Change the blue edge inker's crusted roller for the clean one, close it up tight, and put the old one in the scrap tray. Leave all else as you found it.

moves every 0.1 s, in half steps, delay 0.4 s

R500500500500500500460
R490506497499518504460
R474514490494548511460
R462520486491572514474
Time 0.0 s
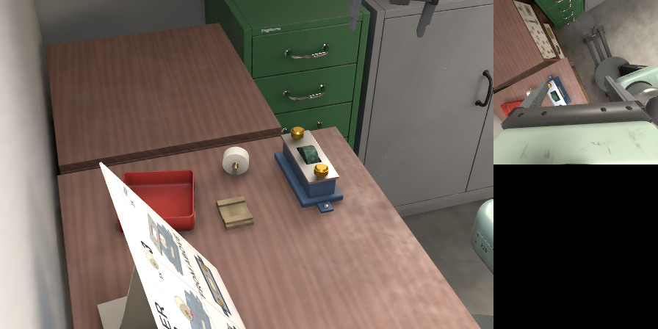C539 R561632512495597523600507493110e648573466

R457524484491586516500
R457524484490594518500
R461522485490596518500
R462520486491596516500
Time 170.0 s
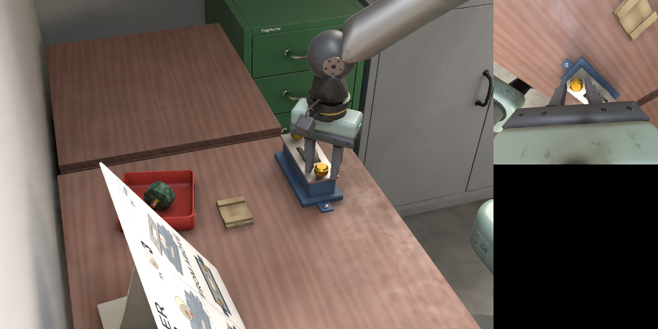C539 R532681472500600500409500542035e609576468

R500500500500398500500
R500500500500398500500
R500500500500398500500
R500500500500398500500
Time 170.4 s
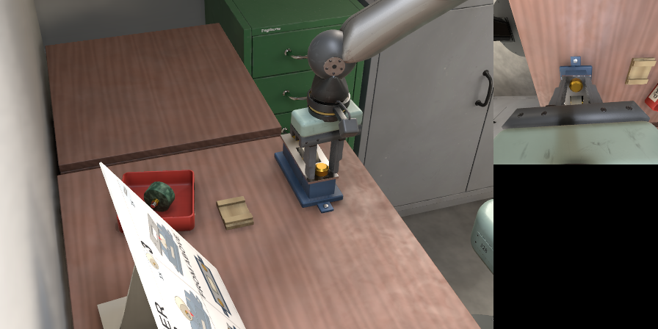C539 R532681472500600500410500456035e609576469

R500500500500398500500
R500500500501398498500e500502515
R500500500501398498500
R499500502500398500500
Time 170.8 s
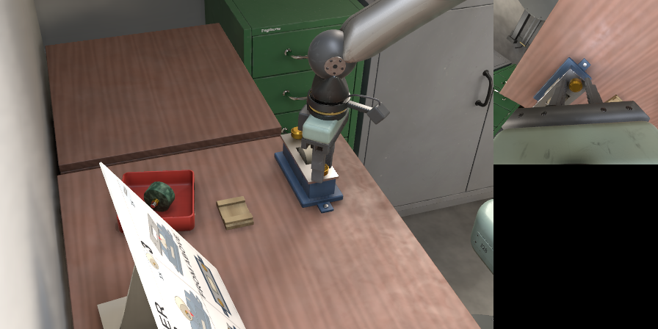C539 R532681472499600500467500406035e610576470

R500500500500398500500
R500500500500398500500
R500500500500398500500
R500500500500398500500
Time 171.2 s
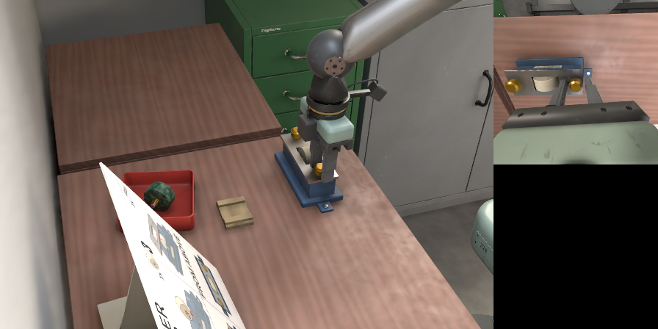C539 R532681472500600500543500410035e609576473

R500500500500398500500
R500500500500398500500
R500500500500398500500
R500500500500398500500e501502517
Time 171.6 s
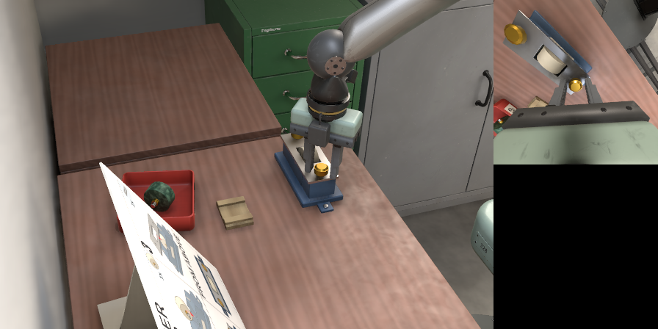C539 R532681472500600500594500467035e610576474

R500500500500398500500
R500500500500398500500
R501500498500404500500
R500500500500442500500
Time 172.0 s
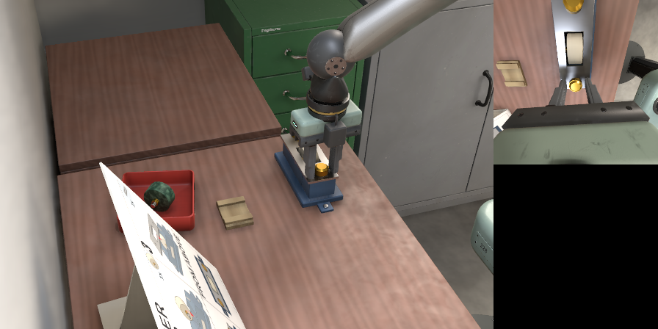C539 R532681472500600500594500535035e610577476

R500500500500480500500
hold
hold
R500500500500502500465
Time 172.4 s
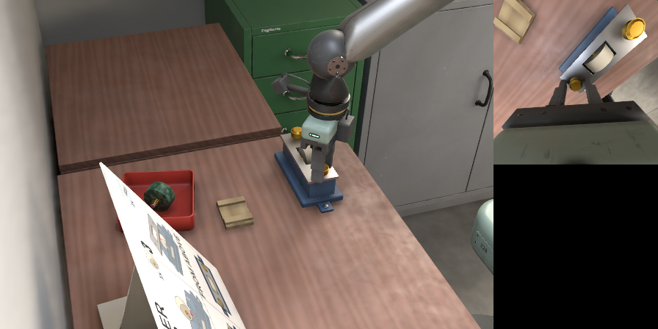C539 R532681472500600500539500592035e610577479

hold
hold
hold
R500500500500508500500
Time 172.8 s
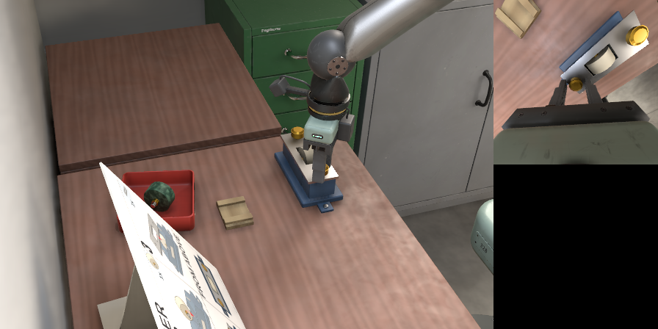C539 R532681472500600500535500594033e610577480

R500500500500544500500
R500500500500582500500
R500500500499598502500
R500500500499602502500
R500500500500602500500
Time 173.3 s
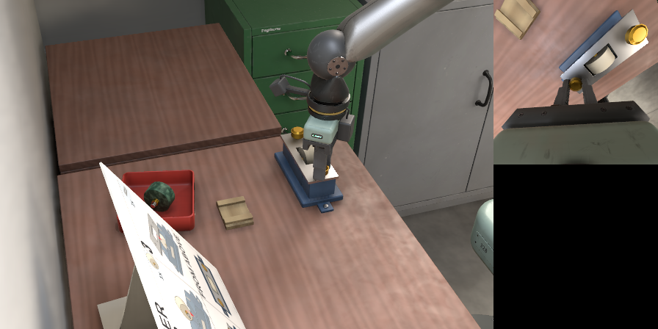C539 R532681472500600501536499593023e610577480

R500500500500602500500
R502500501500602500500
R502500501500602500500
R502500501500602500500
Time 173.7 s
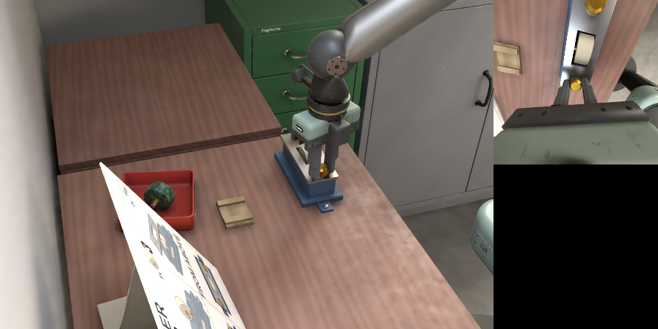C539 R532681472500600500588500547023e610577477

R502500501500602500500
R502500501500602500500
R502500501500602500500
R502500501500602500500e503498499
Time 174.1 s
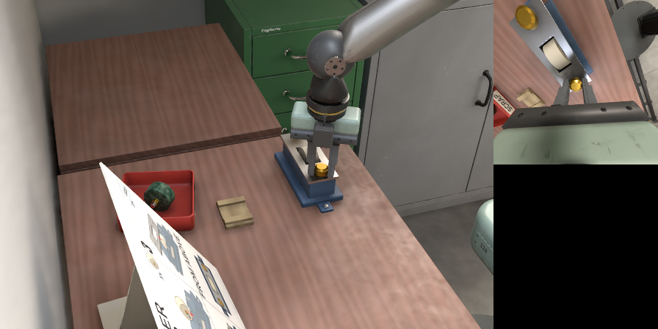C539 R532681472500600500596500471023e609576474

R502500501500602500500
R502500501500602500500
R503500499500602500500
R503500499500602500500
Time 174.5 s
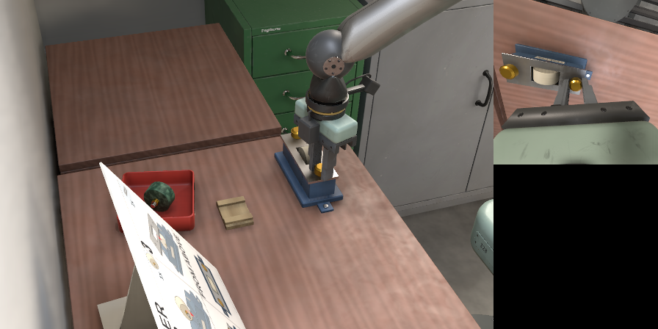C539 R531681472500600500547500412023e609576472

R503500499500602500500
R503500499500602500500
R503500499500602500500
R503500499500602500500
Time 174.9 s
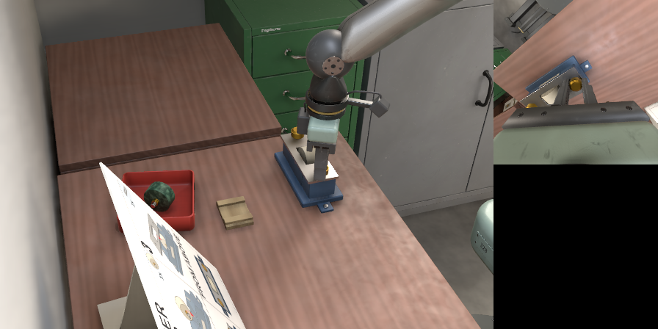C539 R531681472500600500471500404023e609576471

R503500499500602500500
R503500499500602500500
R501500498500602500500
R501500498500602500500
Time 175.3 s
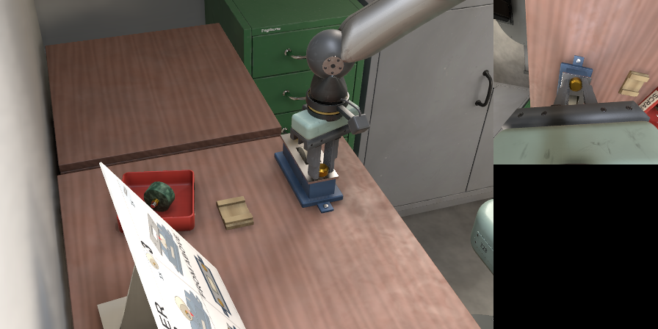C539 R531681472500600500412500453023e609576469

R501500498500602500500
R501500498500602500500
R501500498500596500500e499500502
R501500498500558500500
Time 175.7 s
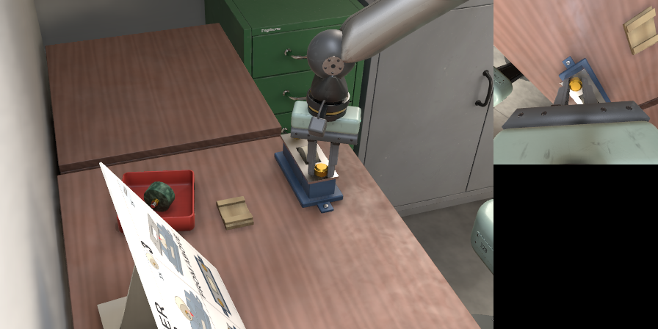C539 R532681472500600500402500520023e609576468

R501500498500520500500
hold
hold
R501500498500498500512
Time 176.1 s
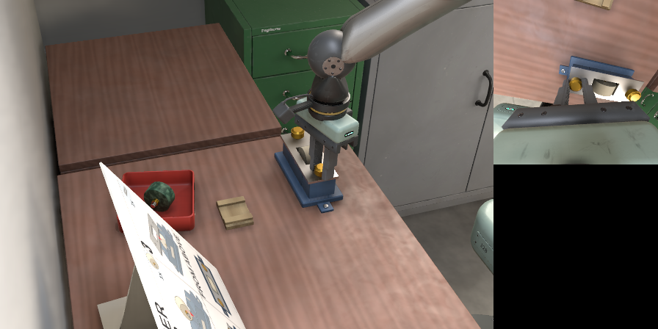C539 R532681472500600500452500587023e609576467

hold
hold
hold
R499500502500492500500
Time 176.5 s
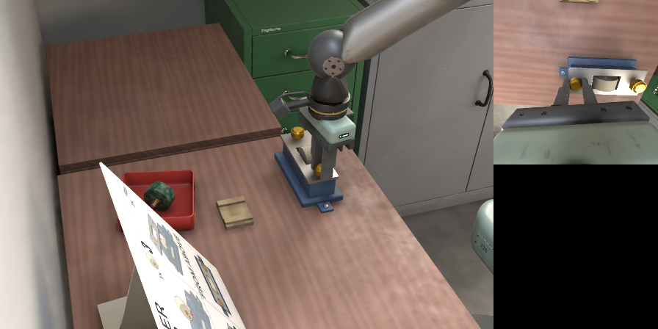C539 R532681472500600500460500592023e609576467

R499500502500456500500
R500500500500418500500
R500500500500402500500
R500500500500398500500
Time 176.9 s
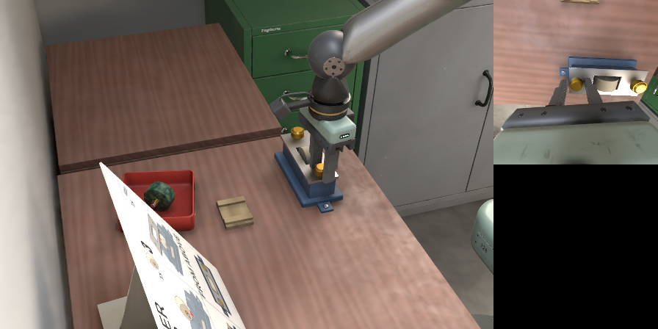C539 R532681472500600500459500591035e609576467

R500500500500398500500
R500500500500398500500
R500500500500398500500
R500500500500398500500
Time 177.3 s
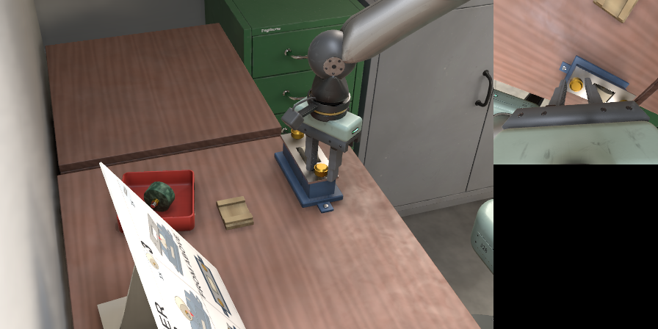C539 R532681472500600500419500559035e609576468

R500500500500398500500
R500500500500398500500
R500500500500398500500
R500500500500398500500
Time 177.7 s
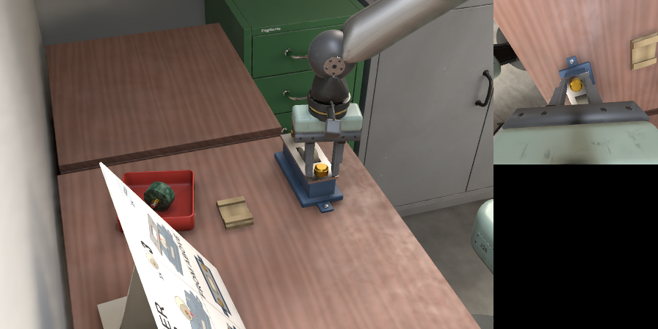C539 R532681472500600500401500484035e609576469

R500500500500398500500
R500500500500398500500e500502513
R500500500502398501500
R499500502502398501500
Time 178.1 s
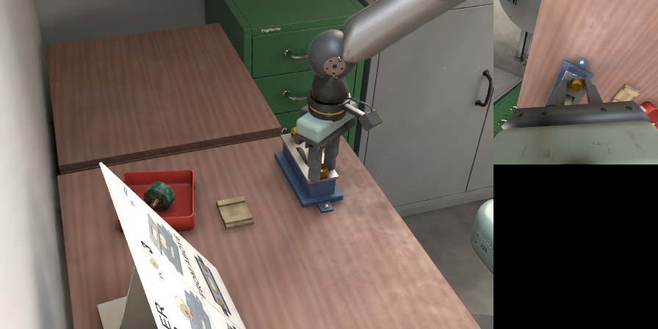C539 R532681472500600500441500419035e609576470

R501500498500398500500
R500500500500398500500
R500500500500398500500
R500500500500404500500
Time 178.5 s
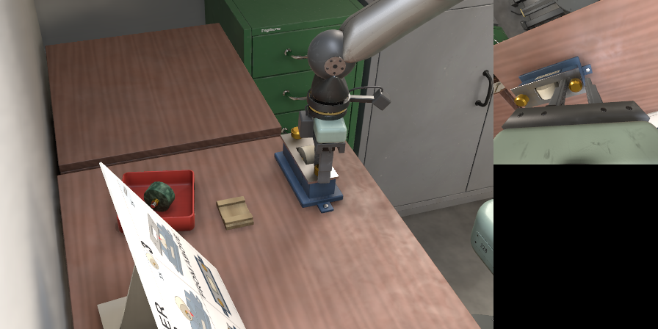C539 R532681472500600500516500401035e610576472

R500500500500442500500
R500500500500480500500
hold
hold
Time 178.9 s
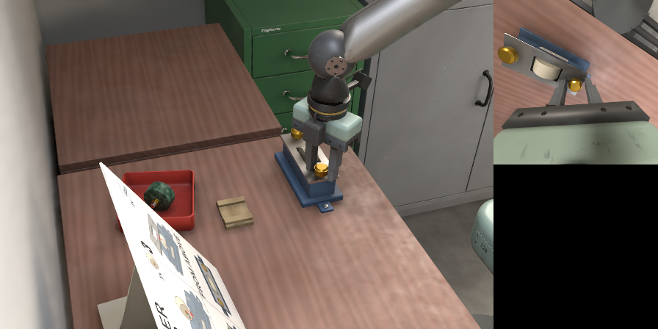C539 R532681472500600500581500441035e610576473

R500500500500502500465
hold
hold
hold
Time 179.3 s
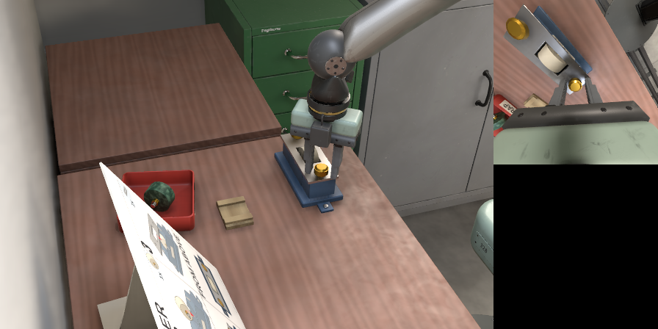C539 R532681472500600500594500465035e610576474

R502500501501508498500
R502500501501546498500
R502500501500586500500
R502500501500604500500
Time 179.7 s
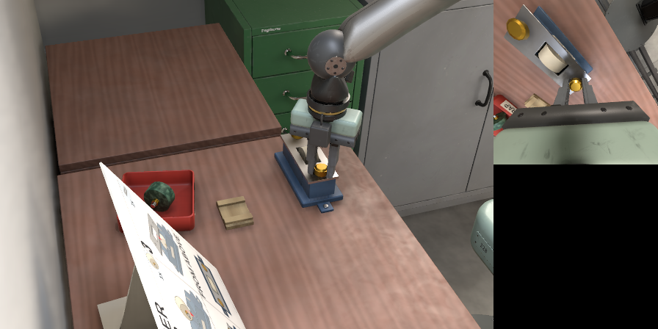C539 R532681472500600500593500464023e610576474

R503500499500608500500
R503500499500610500500
R502500501500610500500e498500499
R502500501500608500500
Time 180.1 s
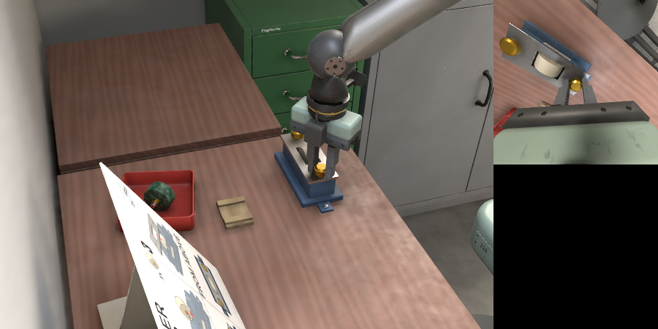C539 R532681472500600500582500443023e610576473

R502500501500608500500
R503500499500610500500
R503500499500610500500
R503500499500608500500
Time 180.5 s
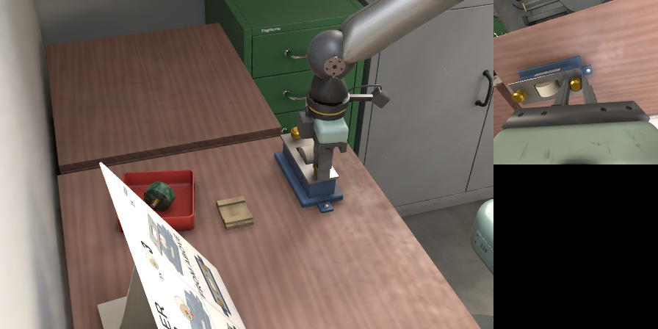C539 R532681472500600500503500400023e609576472

R502500501500610500500
R502500501500610500500
R503500499500608500500
R503500499500608500500
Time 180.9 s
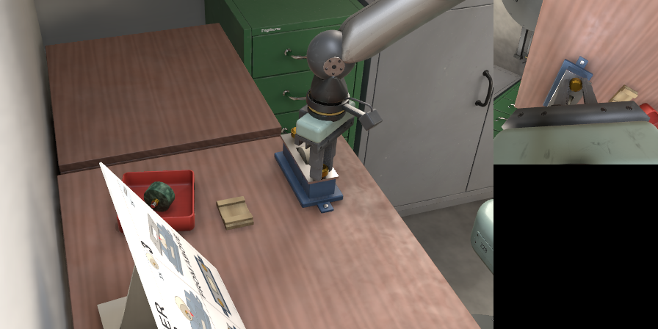C539 R532681472500600500436500423023e609576470

R503500499500610500500
R502500501500610500500
R502500501500602500500
R501500498500564500500
